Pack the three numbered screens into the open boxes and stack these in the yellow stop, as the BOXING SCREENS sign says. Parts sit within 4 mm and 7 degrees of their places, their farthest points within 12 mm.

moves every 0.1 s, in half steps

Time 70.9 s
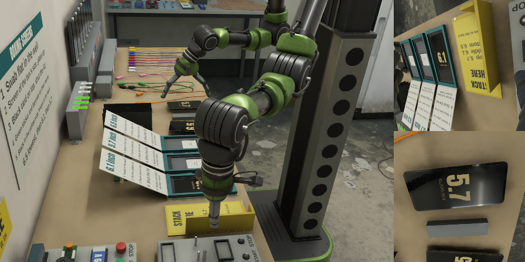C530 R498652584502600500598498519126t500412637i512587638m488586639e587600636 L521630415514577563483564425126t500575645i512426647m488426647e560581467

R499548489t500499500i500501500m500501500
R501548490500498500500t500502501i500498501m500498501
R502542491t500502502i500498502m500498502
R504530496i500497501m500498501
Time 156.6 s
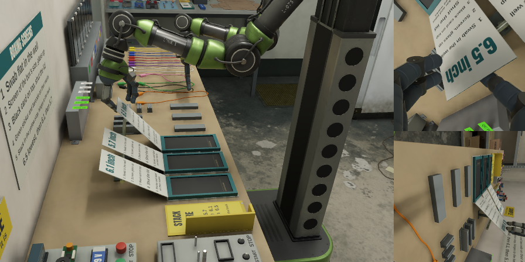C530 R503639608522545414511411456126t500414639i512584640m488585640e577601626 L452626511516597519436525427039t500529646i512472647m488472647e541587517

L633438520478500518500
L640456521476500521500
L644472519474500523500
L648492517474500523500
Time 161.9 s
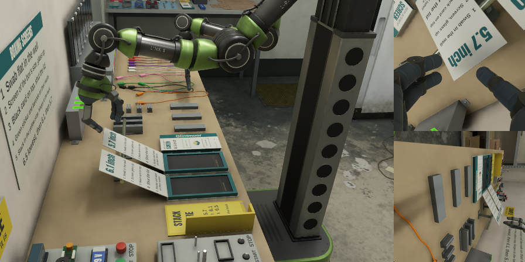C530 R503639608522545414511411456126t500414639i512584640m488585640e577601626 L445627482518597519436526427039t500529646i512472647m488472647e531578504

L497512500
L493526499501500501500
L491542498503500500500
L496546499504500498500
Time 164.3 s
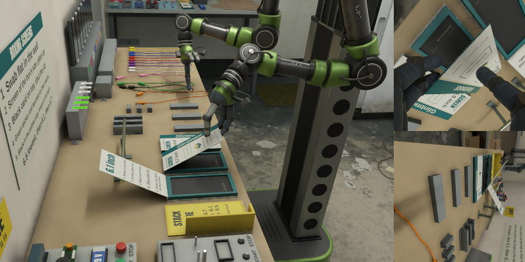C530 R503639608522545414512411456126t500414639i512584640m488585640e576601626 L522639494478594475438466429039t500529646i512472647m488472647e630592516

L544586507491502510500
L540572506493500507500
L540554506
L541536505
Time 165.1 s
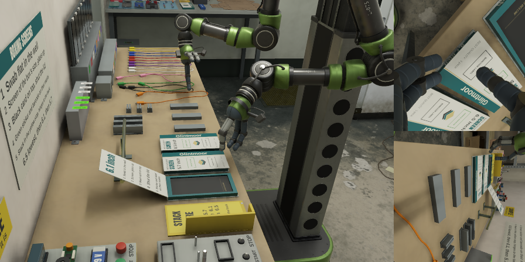C530 R503639608522545414511411456126t500414639i512584640m488585640e576601626 L533650495477594474438465430039t500529646i512472647m488472647e640586510

L497460497512500489500
hold
hold
L500498500501500499500
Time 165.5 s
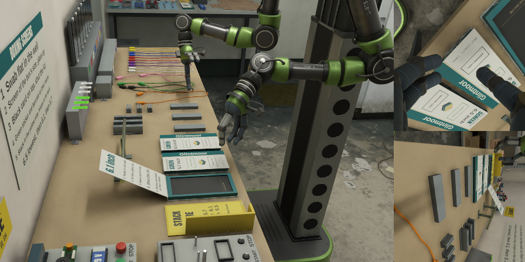C530 R503639608522545414511411456126t500414639i512584640m488585640e576601626 L532645495481596479437472428039t500529646i512472647m488472647e640587515

hold
hold
hold
L491494492501500499500
L476490481505500497500
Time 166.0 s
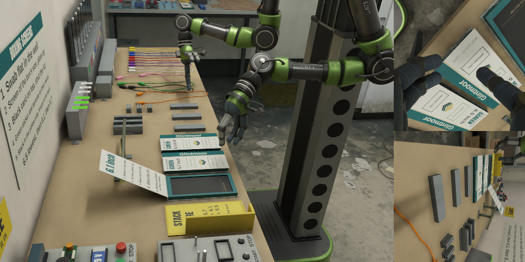C530 R503639608522545414511411456126t500414639i512584640m488585640e576601626 L532645495482596479437473428039t500529646i512472647m488472647e639587515

L450480460508500494500
L423472442512500489500
L402464426513500488500
L392460417516502485500
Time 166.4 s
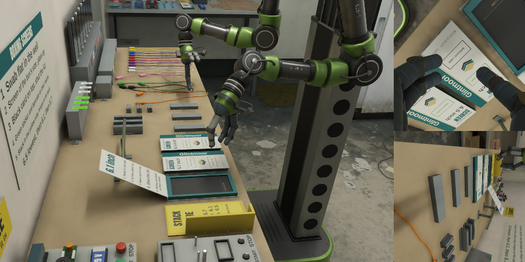C530 R504639608522545414512411456126t500414639i512584640m488585640e576601626 L523642488486598485436480426039t500529646i512472647m488472647e626594524

L388458413516502485500
L387456410516502485500
L387456410516500485500
L388456413517500483500
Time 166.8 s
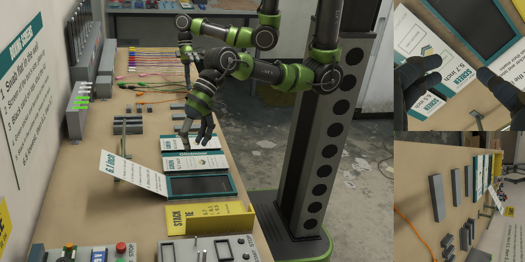C530 R503639608522545414511411456126t500414639i512584640m488585640e576601626 L507637476494600493434491425039t500529646i512472647m488472647e598601521

L386458417517500483500
L384460423516500485500
L380466433516500485500
L375472445516500485500
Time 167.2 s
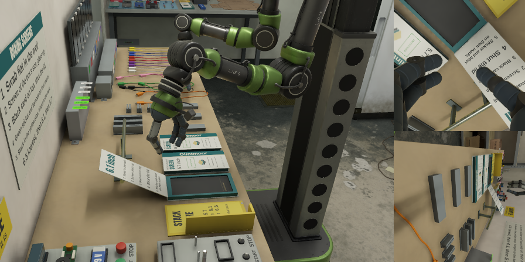C530 R503639608522545414511411456126t500414639i512584640m488585640e576601626 L486630461504600505434506425039t500529646i512472647m488472647e570598508

L367480459516500485500
L364486472516500485500
L363490482515500486500
L370494489513500488500
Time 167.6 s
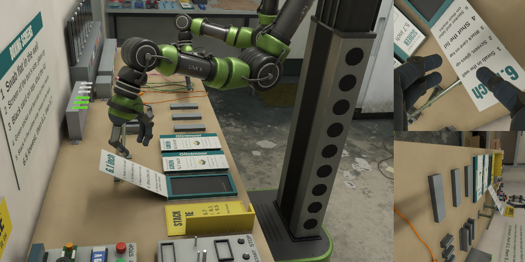C530 R503639608522545414511411456126t500414639i512584640m488585640e576601626 L465628455513598514435519426039t500529646i512472647m488472647e546587497

L393496493511500491500
L425496497508500494500
L459496498
hold
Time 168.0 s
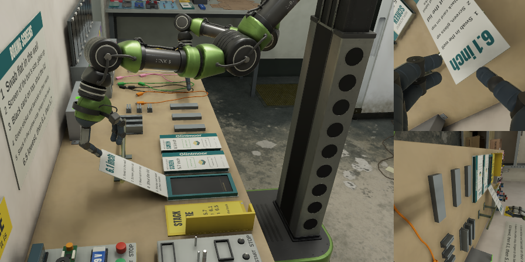C530 R503639608522545414511411456126t500414639i512584640m488585640e577601626 L451627454518596520436526428039t500529646i512472647m488472647e531575491

hold
L501500501
hold
hold
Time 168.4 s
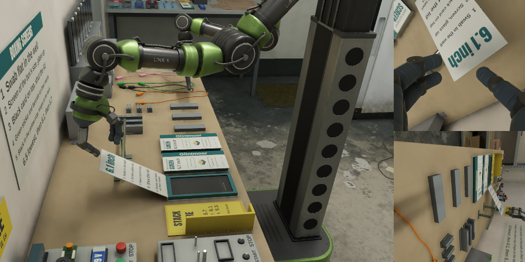C530 R503639608522545414511411456126t500414639i512584640m488585640e577601626 L450627454517597520436526428039t500529646i512472647m488472647e530574491

L494512500
L490526499
L490540499501500499500
L497544500503500497500
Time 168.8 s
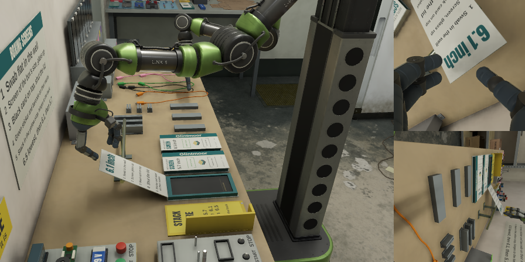C530 R503639608522545414511411456126t500414639i512584640m488585640e577601626 L448631453517596520436526428039t500529646i512472647m488472647e529573490

L511532502504500496500
L529510504504500496500
L553470507500500500500
L579434511496500504500
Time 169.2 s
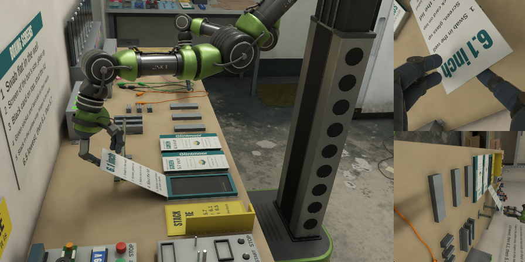C530 R503639608522545414511411456126t500414639i512584640m488585640e577601626 L451634454520596522437529428039t500529646i512472647m488472647e531575491

L601414516491500510500
L617412519485500514500
L629424521483500517500
L636438522478500518500
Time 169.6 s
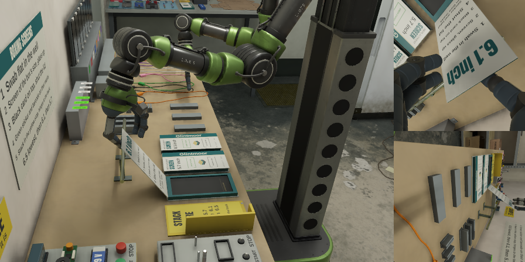C530 R503639608522545414511411456126t500414639i512584640m488585640e577601626 L465622456514598516435521427039t500529646i512472647m488472647e547588497

L643456523476500521500
L647472522474500523500
L648492520474496523500
L647510516472492523500
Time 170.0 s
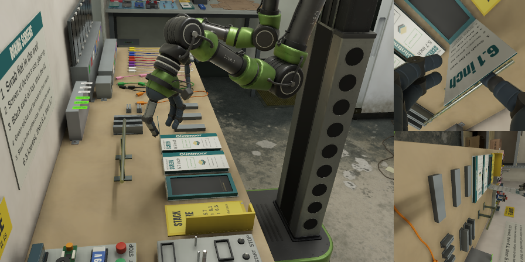C530 R503639608522545414511411456126t500414639i512584640m488585640e576601626 L489616460500600501434501425039t500529646i512472647m488472647e570598507

L643530518472482523500
L637544518470476521500
L628560518471470520500
L620574519470468519500
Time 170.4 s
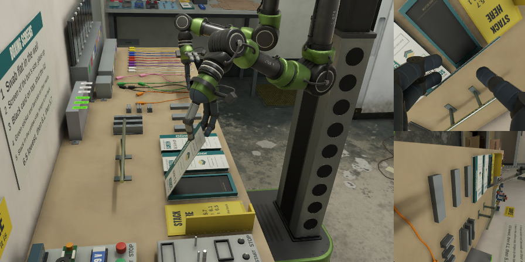C530 R503639608522545414511411456126t500414639i512584640m488585640e576601626 L511622462489598484444481419039t500529646i512472647m488472647e599600522

L610588518470466519500
L599600519470468516500
L582602517474472514500
L563596514477478511500
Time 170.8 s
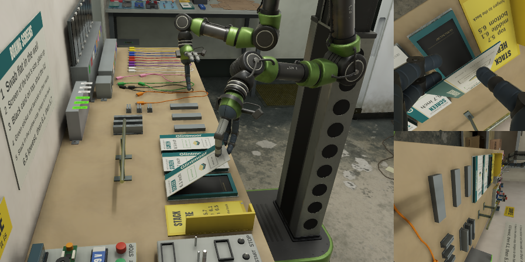C530 R503639608522545414511411456126t500414639i512584640m488585640e576601626 L527637465485593466462463415039t500529646i512472647m488472647e622594530

L550586510482484508500
L541574508486488506500
L540558506492490503500
L543540506
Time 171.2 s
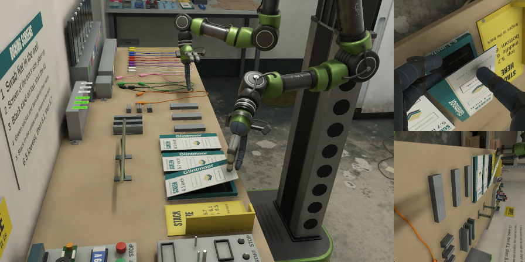C530 R503639608522545414511411456126t500414639i512584640m488585640e576601626 L534649467485589457470454416039t500529646i512472647m488472647e629592529

L539520505501500499500
L533502502505506497500
L521492500508508497500
L510490501
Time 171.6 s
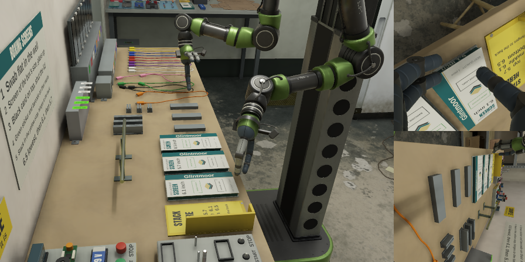C530 R503639608522545414511411456126t500414639i512584640m488585640e576601626 L540651467485590459469456416039t500529646i512472647m488472647e633589532

hold
hold
hold
hold
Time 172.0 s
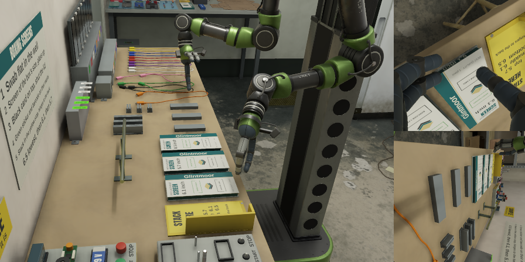C530 R503639608522545414511411456126t500414639i512584640m488585640e576601626 L540651467485591460467458415039t500529646i512472647m488472647e633589533

R505498491500504500500t500508505i500493505m500492505 L493496502503498503500t500491500i500508500m500509500
R512498481500508500500t500501501i500501500m500499501 L483492507509494505500t500487500i500512500m500512500
R523498462500518500500t500505502i500497501m500496502 L468486515519486509500t500492500i500512500m500512500
R535498443500528500500t500505503i500494503m500495503 L453482522526480513500t500495498i500503499m500504499
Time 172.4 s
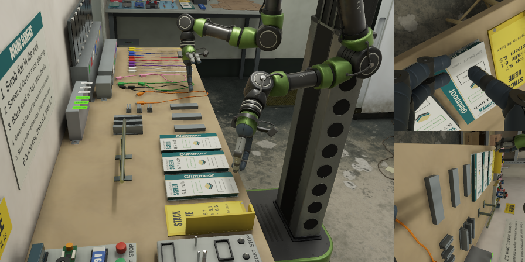C530 R505639605517545413509411455126t500419642i512581642m488581643e579601625 L537649469484592465472462412018t500518646i512483647m488483647e632590532

R545496425501536499500t500504503i500495503m500495503 L439478529533476514500t500497500i500503500m500503500
R551496416503542500500m500496503 L432476533536472516500t500496499i500502499m500502499
R555494412503544500500t500503502i500496502m500496502 L431476535539472516500t500494498i500505499m500505499
R555496412501544501500t500505502i500498501 L430474536541470518500t500499500i500501500m500501500
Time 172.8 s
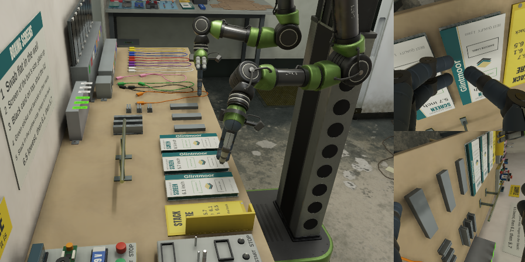C530 R512638593501547412500412453126t500422645i512577645m488576646e597598624 L527646473480595478487475404011t500514645i512485646m488486646e623594528

R552494415500542500500t500509503i500495502m500494502 L428474535541470518500t500498500i500502500m500502500
R548494422499540501500t500501500i500499501m500499500 L428474535541470518500t500503502i500499501m500499501
R539496438499532501500 L428474535541472518500t500502501
R527498457499522501500 L428476535541472518500
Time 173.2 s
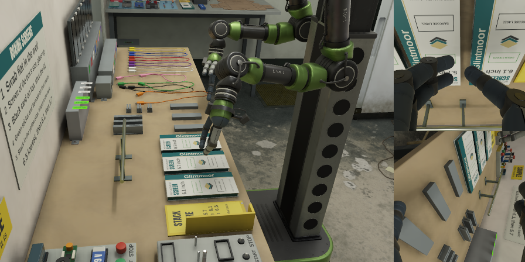C530 R520638580480547414489412454126t500426646i512575646m488573647e613592632 L514642480471596497507499400012t500515646i512486647m488486647e612598524

R516498476499514499500m500501500 L430476536539472516500
R508498488499506499500t500499500 L428476535539470516500
L430476534539470516500
L430476534539470519500
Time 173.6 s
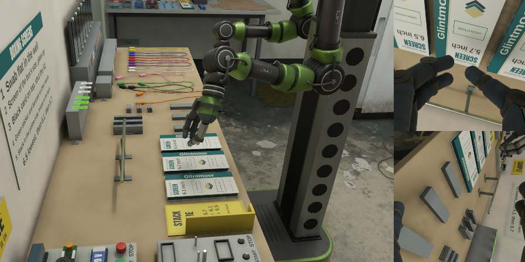C530 R521637577476547415487412455126t500425645i512575646m488574647e616590637 L502638485461591512522522405012t500515646i512485647m488486647e602600521

R500500500 L431476535539472519500
L433476536539472519500
L431476538541472518500
L430476536541470518500
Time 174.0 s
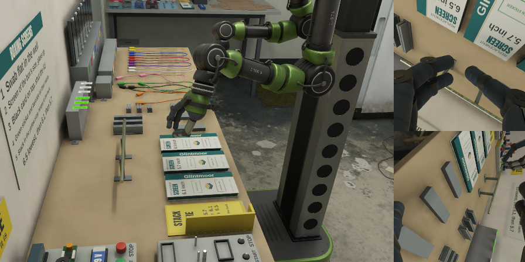C530 R521637577477547415487412455126t500425646i512575646m488574647e615590637 L492635491450584522531541414012t500515646i512485647m488486647e594601519

L430476536539470516500
L430476536539470516500
L433476536538472518500
L433478536539472519500
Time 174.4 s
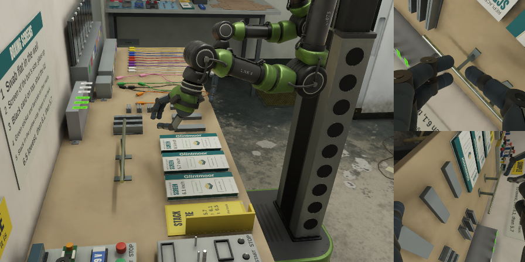C530 R521638577477547415487412455126t500425646i512575646m488574647e615590637 L479631497437571530540563434012t500515646i512485647m488486647e588601517

L433476536539472519500
L431478538541470518500
L431476538541470518500
L431478538541470518500
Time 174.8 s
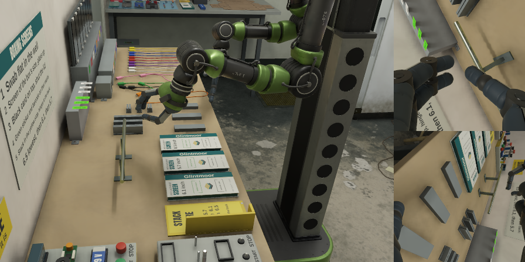C530 R521638577477547415487412455126t500425646i512575646m488574647e615590637 L467627503425557533542580456012t500515646i512485647m488486647e583601516

L431478538539470519500
L430480539536470519500
L430486542532468518500
L428492548528466517500
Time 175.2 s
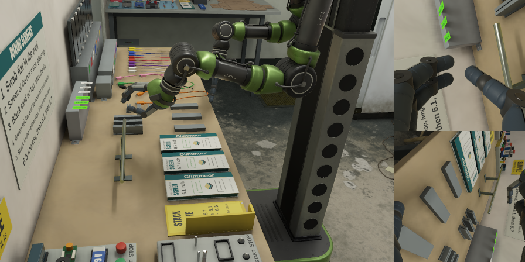C530 R521638577477547415487412455126t500425646i512575646m488574647e615590637 L456624509414543529538590479012t500515646i512485647m488486647e580600515

L426502552521462516500
L422512557514458515500
L423520560508454515500
L420524563505450512500
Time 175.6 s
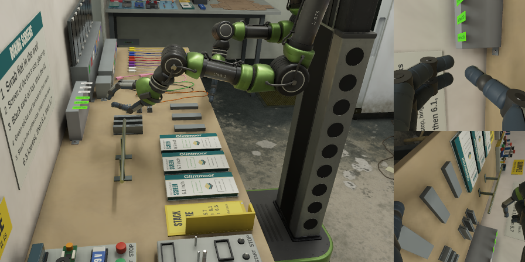C530 R521638577477547415487412455126t500425646i512575646m488574647e615590637 L442626517407534511533594495012t500515646i512485647m488486647e575600516

L423528562502452513500
L424532558501454511500
L432538543500466508500
L436540526500478506500
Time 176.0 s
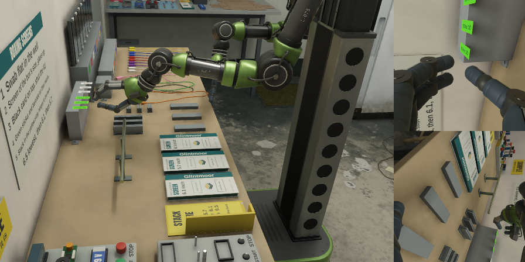C530 R521638578477547415487412455126t500425646i512575646m488574647e615590637 L430632524405528489528596503012t500515646i512485647m488486647e565597520

L445538510
L452532500501494501500
L462522498
L471514496
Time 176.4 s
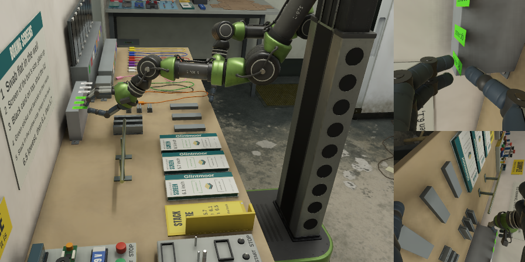C530 R521638578477547415487412455126t500425646i512575646m488574647e615590637 L422637525405527485527596504012t500515646i512485647m488486647e556594522

L483506498
hold
hold
hold
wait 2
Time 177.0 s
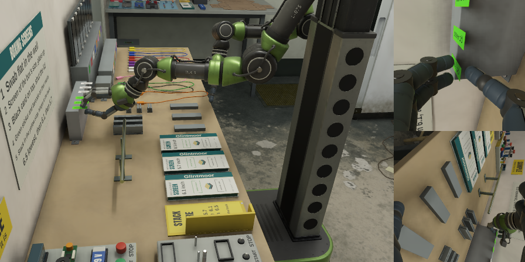C530 R521638578477547415487412455126t500425646i512575646m488574647e616590637 L420637524405528485527596504012t500515646i512485647m488486647e553593522

Lt500495500i500504500m500505500
Li500505500m500506500
Lt500494500i500505500m500506500
Lt500494500i500505500m500506500
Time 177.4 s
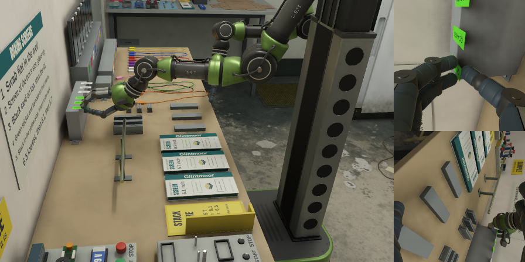C530 R521638578477547415487412455126t500425646i512575646m488574647e616590637 L420637524405528485527596504003t500510646i512489647m488491647e553593522

Lt500495500i500505500m500505500
Lt500498500i500503500m500502500
Lt500499498i500500499m500502498
hold
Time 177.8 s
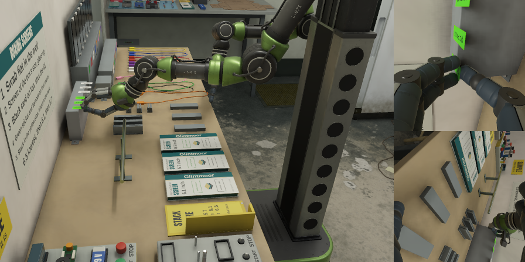C530 R521638578477547415487412455126t500425646i512575646m488574647e615590637 L420637524405528485527596504000t500508646i512492647m488493648e553593522

L503496500t500498499
L506490500t500499500
L510482498500502500500i500501500
L525472490500508497500
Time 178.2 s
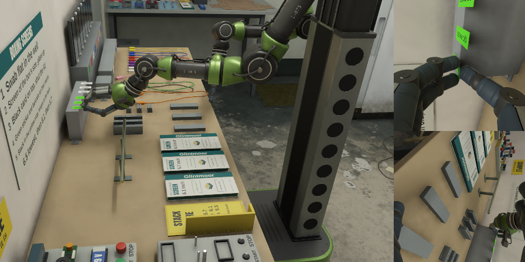C530 R521638578477547415487412455126t500425646i512575646m488574647e615590637 L420636524405528485527596504000t500508646i512492646m488493646e554593522

L544466481500516497500t500498499
R502498489 L572460465500528494500
R500498473499498501500 L592456454498538493500
R493498442493496502500 L607456446500546492500
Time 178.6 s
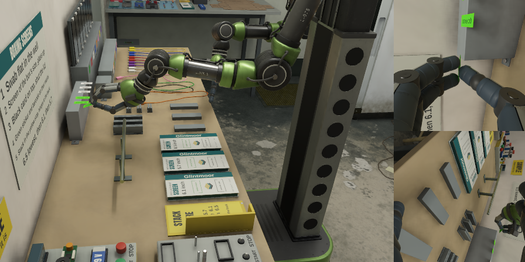C530 R521637576477547415487412455126t500425646i512575646m488574647e615590638 L429631521405531497531595500000t500508645i512492646m488493646e563597519

R488496411490496502500 L613456443498550490500
R485496385487494502500 L611464439498552490500
R484494368486494504500 L607472437497552489500
R484496359483492504500 L604486432494550489500
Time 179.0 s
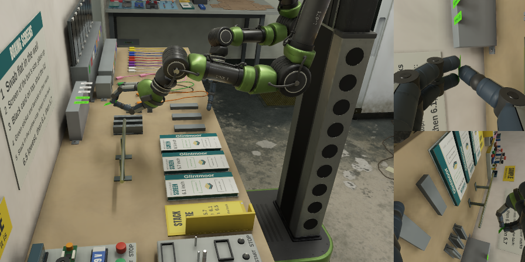C530 R518637558479540411490409461126t500425646i512575646m488574647e604594644 L449625511411537525535593489000t500508645i512492646m488493646e576600515

R482494355483492504500 L598500427489548488500
R482494355483492504500 L592514421488548487500
R482494355483492504500 L589526419485548487500
R482494355483492504500 L586532416485548487500
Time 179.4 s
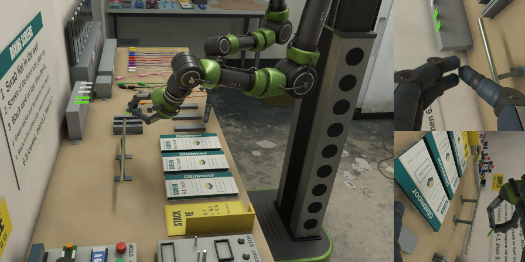C530 R516636537482533407493406468126t500425646i512575646m488574647e589598641 L462627501421544543537590475000t500508645i512492646m488493646e579600513

R481494354483490504500 L585534415484548485500
R481494354485492502500 L585536415484548485500
R482494355485492502500 L585534415482548487500
R482494355485492502500 L583536416482548487500
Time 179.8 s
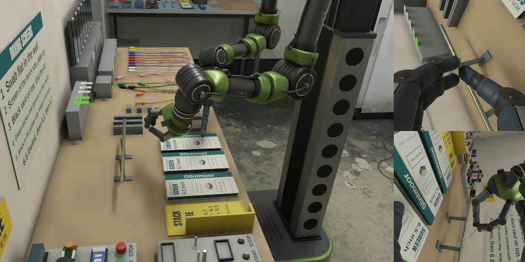C530 R513635514486524404495403476126t500425646i512575646m488574647e576601630 L476633488438554557535584458000t500508645i512492646m488493646e577600509

R481494357483492504500 L585534417482548487500
R481494357483492504500 L583534419482546487500
R479494358483492504500 L583534419484546485500
R481494362486492504500 L583536419484548485500
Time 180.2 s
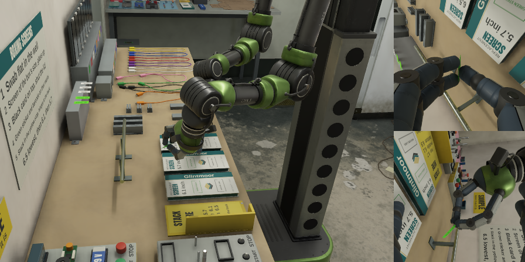C530 R510634487490514401498401487126t500425646i512575646m488574647e564600614 L492639473461564566527576441000t500508645i512492646m488493646e574599504

R482494371486492504500 L583534419481548485500
R486494396489494503500 L581534422482546487500
R490496427 L575530428482544487500
R495496461496498502500 L562526443487536488500
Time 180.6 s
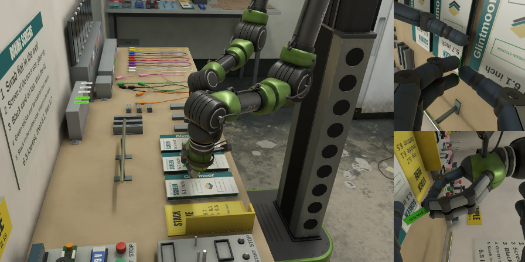C530 R508634471493508401500400492126t500425646i512575646m488574647e556595599 L505645461483572567516569430000t500508645i512492646m488493646e572597499

L546516461488526492500
L528510477
R501498501
L507500498499502499500
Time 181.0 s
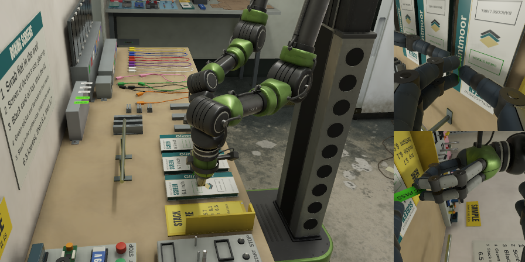C530 R508633469494507400500400493126t500425646i512575646m488574647e555594596 L509647457490575566511566426000t500508645i512492646m488493646e571597497

L501498501
hold
hold
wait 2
R502498504 L502496504
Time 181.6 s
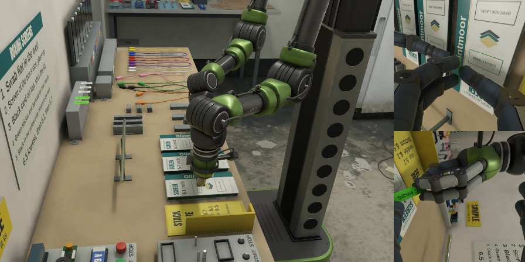C530 R508634469494507400500400493126t500425646i512575646m488574647e555594596 L509647457491575565511566426000t500508645i512492646m488493646e571597497

hold
R502496504
hold
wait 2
L501502501499504501500
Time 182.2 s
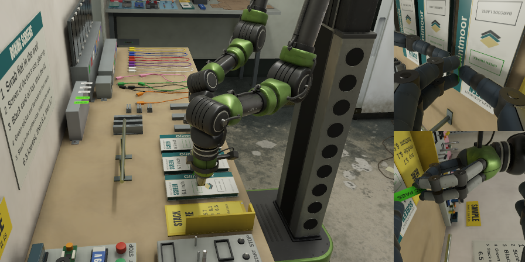C530 R508633470494507400500400493126t500425646i512575646m488574647e555594597 L509647457491575565511566426000t500508645i512492646m488493646e571597497

L501508501499508501500
L503516500497512503500
R501500501 L501522499495514503500
R503502497 L503522497492512503500
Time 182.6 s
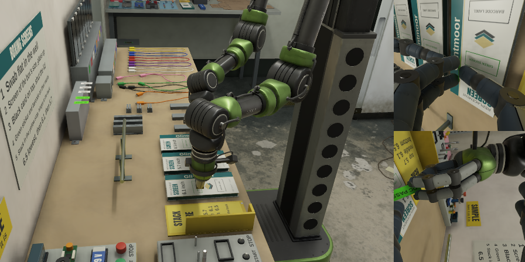C530 R508633469494507400500400493126t500425646i512575646m488574647e555594597 L510650457494576565506565424000t500508645i512492646m488493646e571597497

R504506493 L501518496492508500500
R505510486 L503514494492504500500
R505514480 L502512491493500499500
R504516474 L504512493493500499500
